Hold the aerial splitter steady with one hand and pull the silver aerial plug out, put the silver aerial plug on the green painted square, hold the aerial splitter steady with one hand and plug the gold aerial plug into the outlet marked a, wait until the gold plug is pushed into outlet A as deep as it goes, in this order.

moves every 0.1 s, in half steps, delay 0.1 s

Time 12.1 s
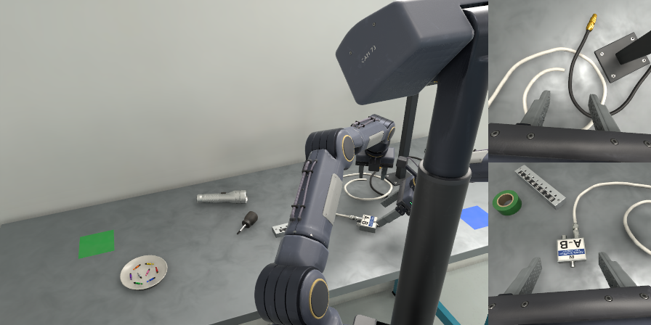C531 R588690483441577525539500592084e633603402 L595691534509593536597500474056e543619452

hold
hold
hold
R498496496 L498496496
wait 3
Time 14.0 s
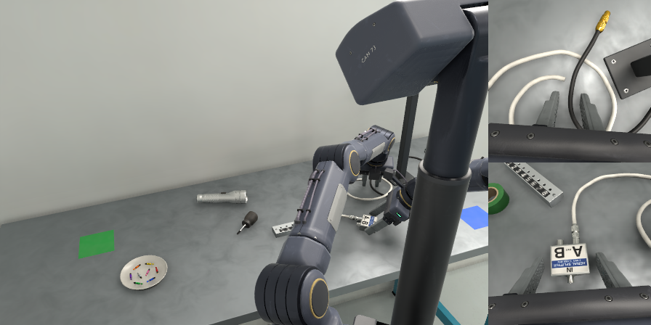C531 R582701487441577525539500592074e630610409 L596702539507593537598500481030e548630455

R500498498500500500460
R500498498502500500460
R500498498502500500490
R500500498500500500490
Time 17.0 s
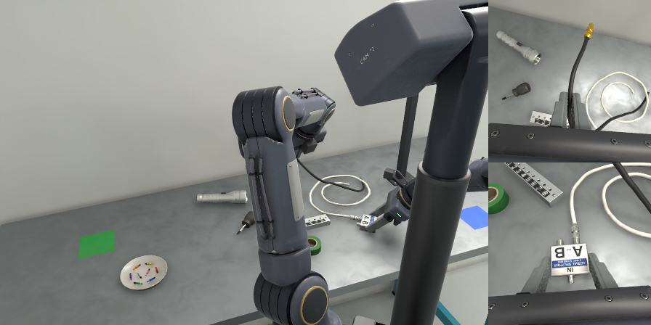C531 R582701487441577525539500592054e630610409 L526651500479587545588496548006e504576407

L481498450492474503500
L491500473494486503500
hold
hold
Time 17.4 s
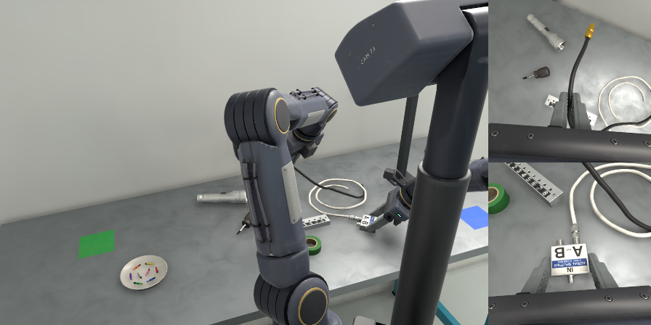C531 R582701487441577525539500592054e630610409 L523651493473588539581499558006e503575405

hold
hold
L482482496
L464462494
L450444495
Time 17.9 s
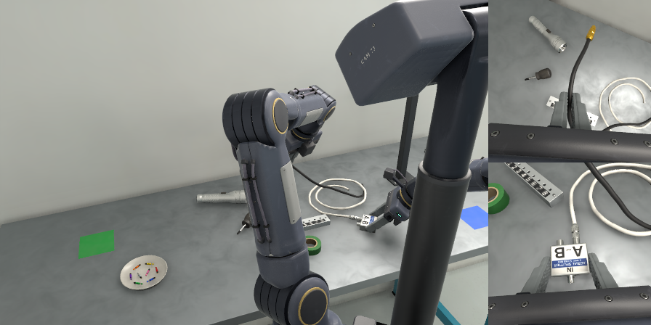C531 R582701487441577525539500592054e630610409 L521648493473588539581499558006e502575404

L448436499
L453428503
L463424508500498500500
R500498498 L470420515
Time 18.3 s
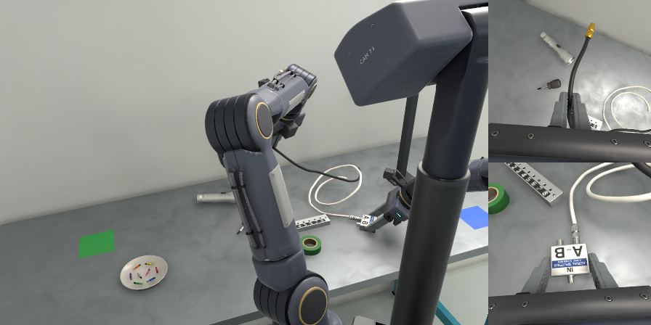C531 R582701487441577525539500592054e630610409 L509632494473588538581499559006e495575399

L476422518500498502500
L483438514
L489454511
L494474503
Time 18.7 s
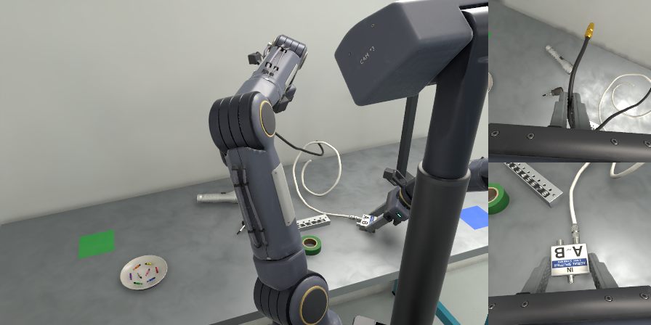C531 R582701487441577525539500592054e630610409 L505620498473588538581499559006e497575401

L498490500502498500500
hold
hold
L502498496
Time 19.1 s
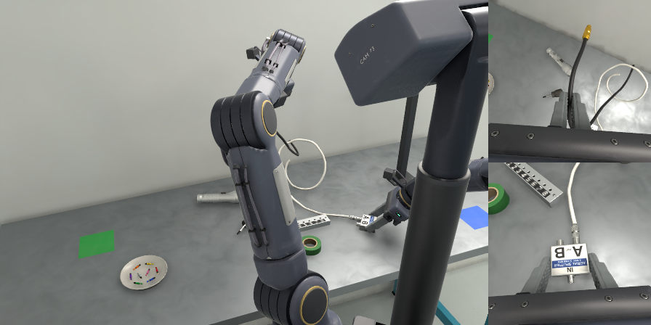C531 R582701487441577525539500592054e630610409 L505618499472588538580499560006e497575402

hold
hold
L502498496
hold
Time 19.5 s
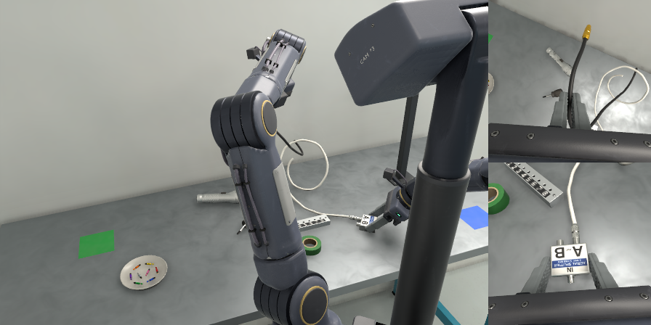C531 R582701487441577525539500592054e630610409 L505618498472588538580499560006e497575402

hold
L502498496
hold
hold
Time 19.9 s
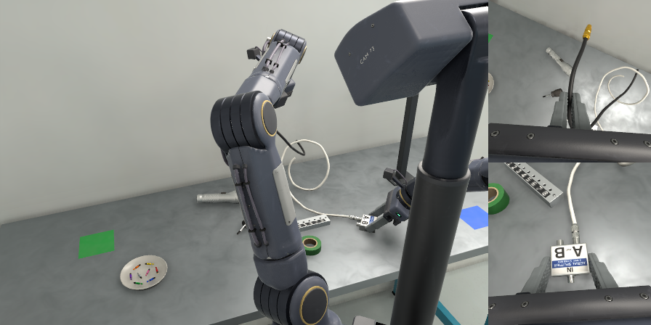C531 R582701487441577525539500592054e630610409 L505618498472588538580499560006e497575402

hold
hold
hold
hold
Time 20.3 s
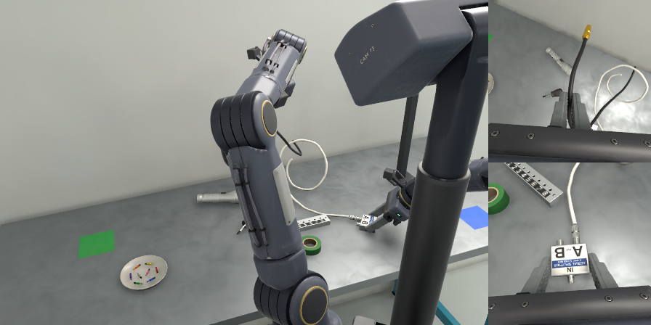C531 R582701487441577525539500592054e630610409 L505618498472588538580499560006e497575402

L521502506491494489500
L547508515484488476500
L570514525479482466500
L581518530476478457500
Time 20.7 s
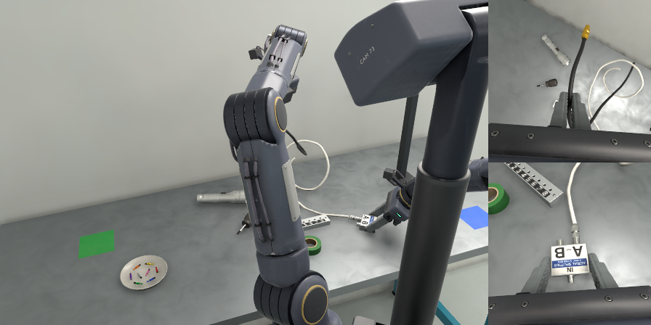C531 R582701487441577525539500592054e630610409 L512619501481594529576495565006e502576407

L589520533475474451500
L589520533475472449500
L589518531477470447500
L587518531481468448500
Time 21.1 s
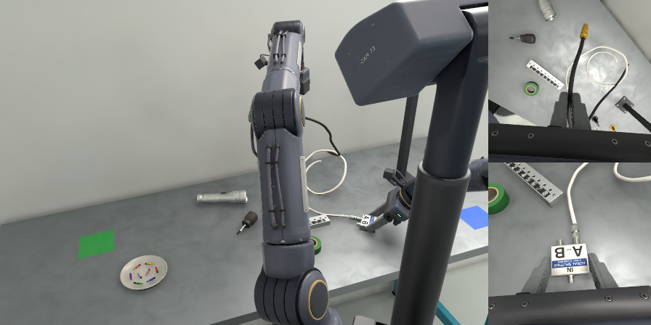C531 R582701487441577525539500592054e630610409 L531624509512599509557486581006e513583425

L587518531483466450500
L583516530485468452500
L566512523488474461500
L545508514493480473500
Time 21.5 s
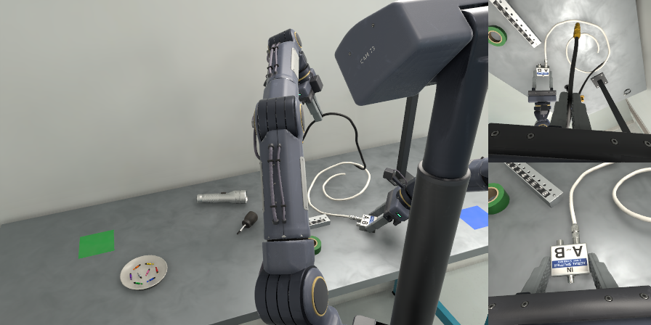C531 R582701487441577525539500592054e630610409 L549628516545589503530482594006e514591437

L523502506497488486500
hold
hold
hold
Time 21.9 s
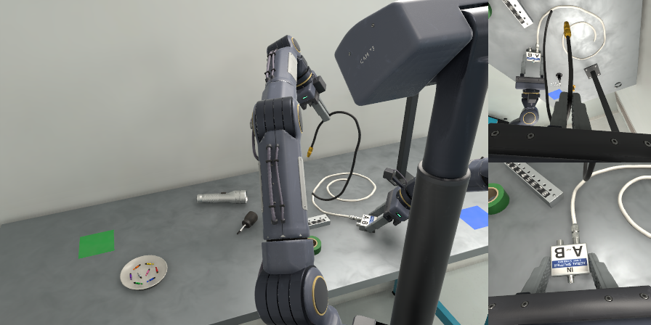C531 R582701487441577525539500592054e630610409 L554629517553585504521482596006e513592438

hold
hold
hold
hold
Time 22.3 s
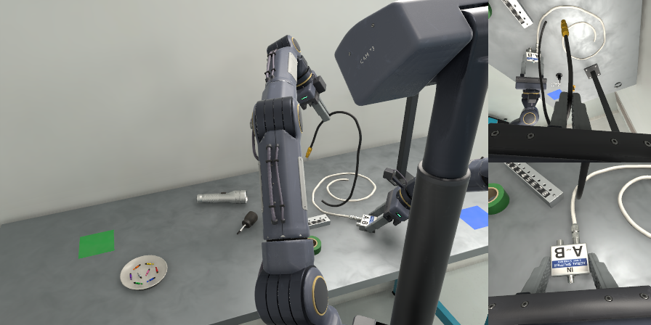C531 R582701487441577525539500592054e630610409 L554629517552585504521482596006e513592438

hold
hold
hold
hold
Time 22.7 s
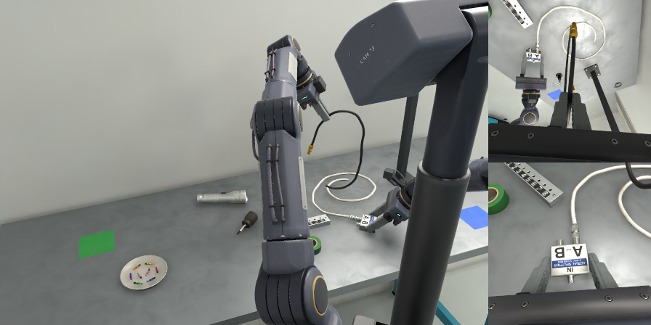C531 R582701487441577525539500592054e630610409 L554629517552585504521482596006e513592438

hold
hold
hold
hold
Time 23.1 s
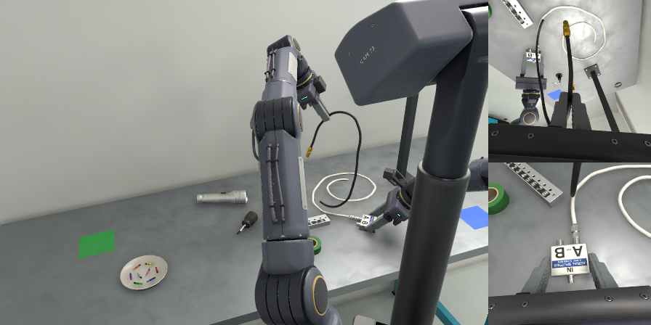C531 R582701487441577525539500592054e630610409 L554629517552585504521482596006e513592438

hold
hold
hold
hold
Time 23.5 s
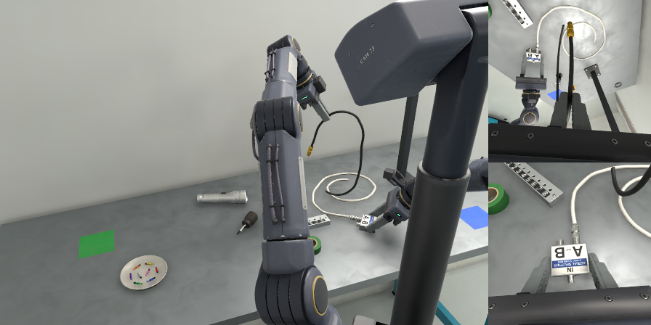C531 R582701487441577525539500592054e630610409 L554629517552585504521482596006e513592438

hold
hold
hold
hold
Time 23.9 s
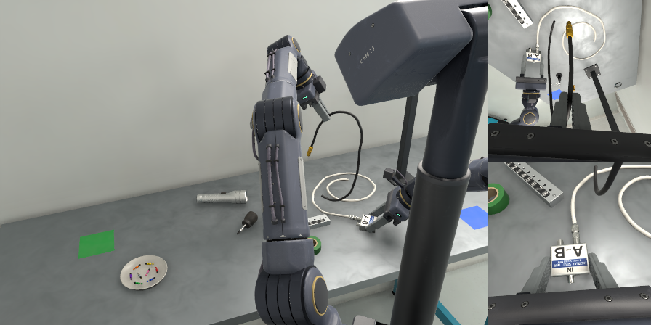C531 R582701487441577525539500592054e630610409 L554629517552585504521482596006e513592438

hold
hold
hold
hold
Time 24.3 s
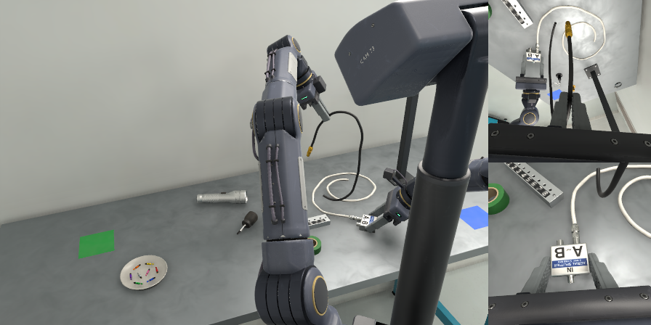C531 R582701487441577525539500592054e630610409 L554629517552585504521482596006e513592438

hold
hold
hold
hold
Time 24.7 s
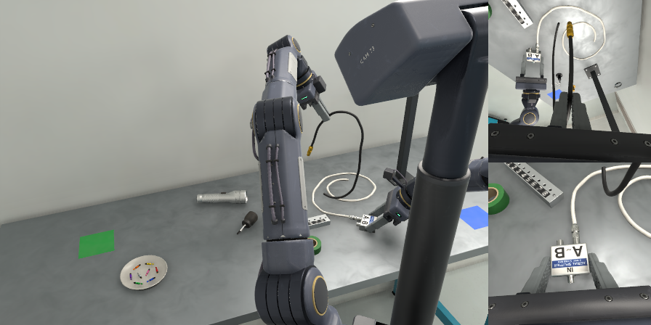C531 R582701487441577525539500592054e630610409 L554629517552585504521482596006e513592438

hold
hold
hold
hold
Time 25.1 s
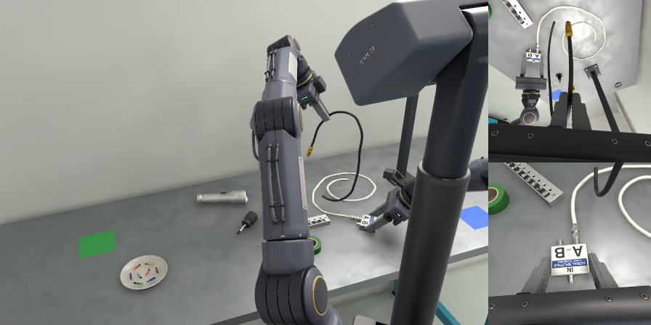C531 R582701487441577525539500592054e630610409 L554629517552585504521482596006e513592438

hold
hold
hold
hold
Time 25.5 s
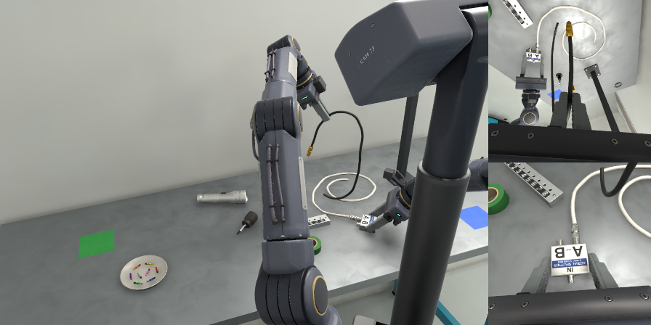C531 R582701487441577525539500592054e630610409 L554629517552585504521482596006e513592438

L481490490506512503500
L457478484514524505500
L438468480519532508500
L426464477523538508500
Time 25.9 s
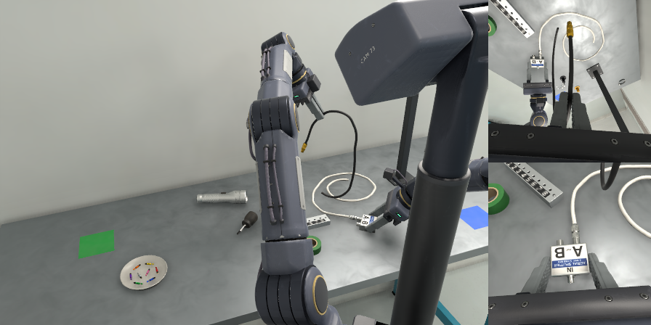C531 R582701487441577525539500592054e630610409 L547626516551586504533476591006e511592437

L426476477527544509500
L428494477529546513500
L438524478532546519500
L448550479538546524500
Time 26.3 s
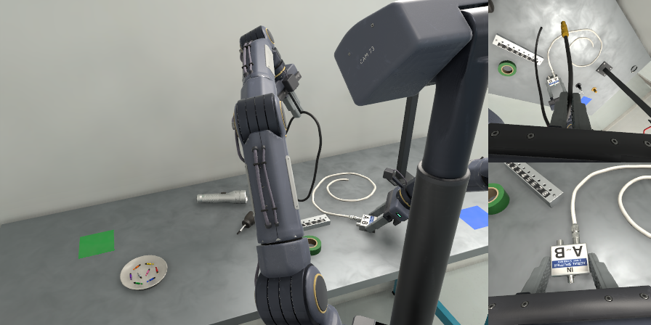C531 R582701487441577525539500592054e630610409 L531623512545589507562463569006e505588432

L464576482539542528500
L477592488537536532500
L489602493533530533500
L498598496529524531500
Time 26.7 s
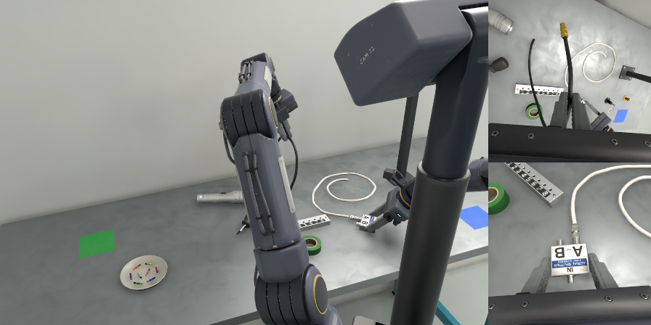C531 R582701487441577525539500592054e630610409 L524641509530593521586464536006e499582419

L508598501524520526500
L516596506518518524500
L521600510512514525500
L527594513508512523500
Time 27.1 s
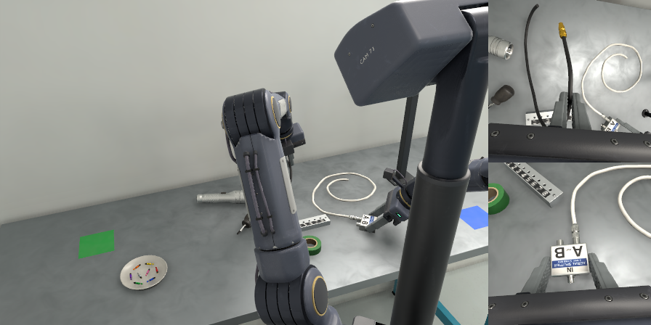C531 R582701487441577525539500592054e630610409 L526663510515593532596478517006e500581418

L531594513506512523500
L529592511506510521500
L527586509504508519500
L521578508505506515500
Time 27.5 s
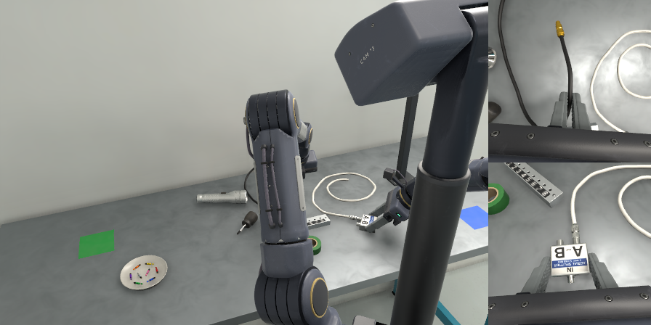C531 R582701487441577525539500592054e630610409 L532684513503593536599494508006e510585428

L514562505503504508500
L506550501502502504500
L502542498502502502500
L500536498
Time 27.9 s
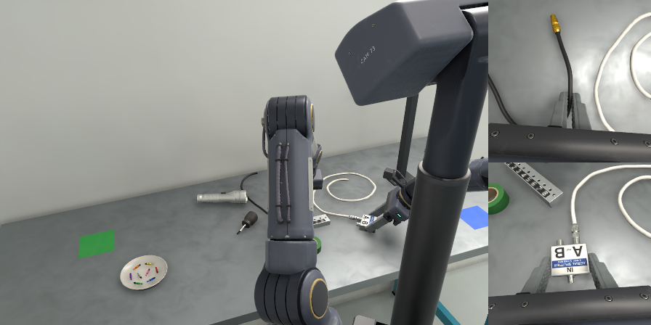C531 R582701487441577525539500592054e630610409 L535698514498593537600500505006e519591435

L500520498
hold
hold
hold
hold
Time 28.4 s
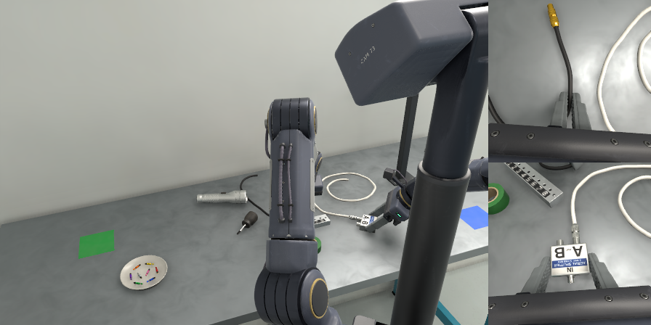C531 R582701487441577525539500592054e630610409 L535702514498593538600500505006e521593438

L500498498
hold
hold
L498498498500500500520
hold
L500498498
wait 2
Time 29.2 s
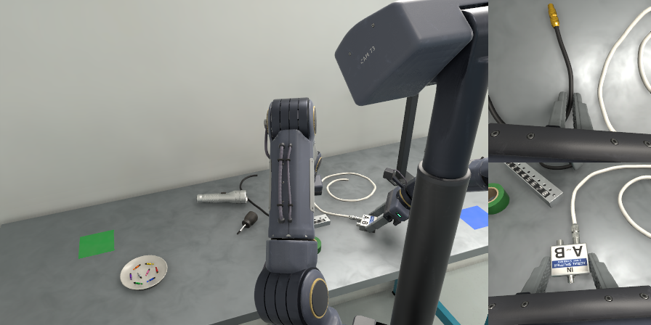C531 R582701487441577525539500592054e630610409 L534702514498593537600500505016e521593438

hold
L500486496
L501464492
L505438486500506500500
